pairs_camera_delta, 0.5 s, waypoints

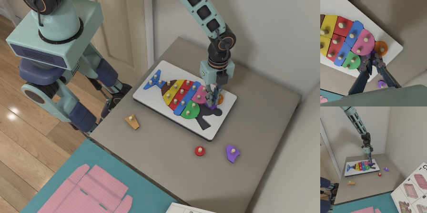R 194 -23 992, 6 64 77, 95 -27 16, 10. Base. Camera 1634, 0 -52 -86

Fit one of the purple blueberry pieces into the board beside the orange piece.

position x=+1 y=+1 z=+2 grip=+10 | base forward=+0 left=+0 turn_left=+0.0
